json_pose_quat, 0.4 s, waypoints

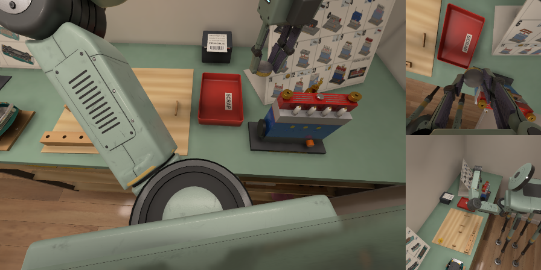R 513 -195 212, 0 0 -100, 12 -99 0, 40. Base. Head -8 61. Camera 220 -9 449, 48 -7 -88, -15 -99 0
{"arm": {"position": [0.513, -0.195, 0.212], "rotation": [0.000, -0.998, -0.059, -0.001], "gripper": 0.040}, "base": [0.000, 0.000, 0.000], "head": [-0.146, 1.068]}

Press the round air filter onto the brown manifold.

{"arm": {"position": [0.470, -0.280, 0.227], "rotation": [-0.002, -0.997, 0.078, 0.001], "gripper": 0.031}, "head": [-0.149, 1.060]}
